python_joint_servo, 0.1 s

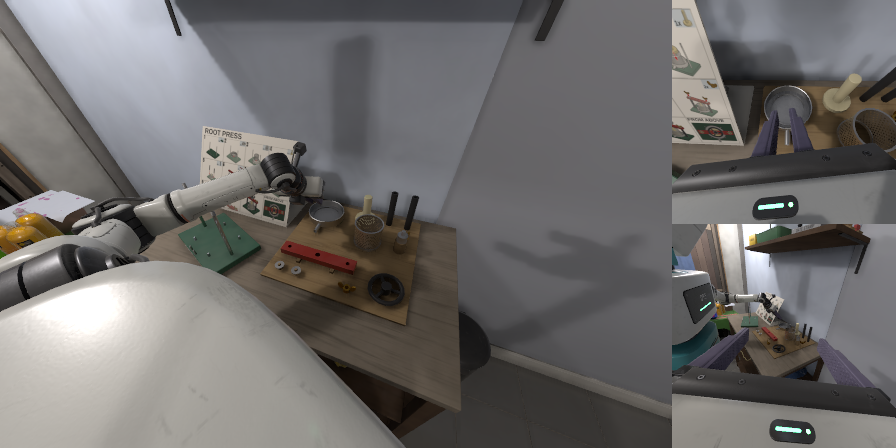R joints 20 51 30 104 -50 97 -35, 376 -294 410, 22 96 -19, 97 -23 -6, 128. L joints 4 68 -3 110 -141 68 55, 525 517 129, 62 28 -74, 49 -87 9, 20. Torso joints 375. Base. Head 43 41. Camera 131 57 552, 55 51 -66, 68 -73 0
right.servo_j([0.354, 0.897, 0.523, 1.810, -0.866, 1.699, -0.606])
right.gripper.move(0.128)
left.servo_j([0.076, 1.185, -0.061, 1.912, -2.457, 1.185, 0.960])
left.gripper.move(0.020)
torso.move(0.375)
base.move(0.000, 0.000, 0.000)
head.move(0.752, 0.721)

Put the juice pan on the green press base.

right.servo_j([0.352, 0.895, 0.525, 1.810, -0.866, 1.701, -0.608])
left.servo_j([0.270, 1.071, -0.233, 1.758, -2.604, 1.300, 1.003])
head.move(0.750, 0.721)
